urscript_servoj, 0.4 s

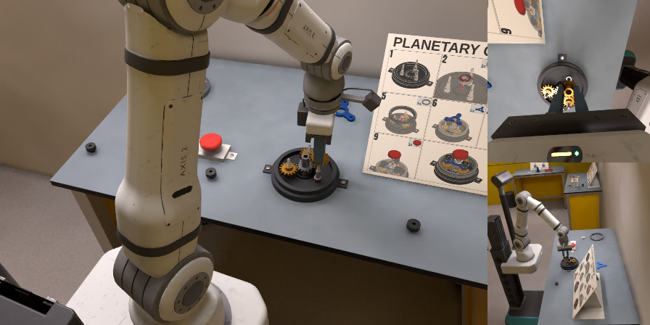R joints 18 11 124 0 45 63, 446 -124 101, 0 0 -100, -99 -16 0, 18. Torso joints 453. Camera -187 -273 710, 64 33 -70, 39 -92 -7
servoj([0.3136, 0.1947, 2.1571, 0.0032, 0.7857, 1.0955])
rq_move(213)
set_torso([0.453])

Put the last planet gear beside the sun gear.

servoj([0.3135, 0.2056, 2.1621, 0.0066, 0.7693, 1.0924])
rq_move(236)
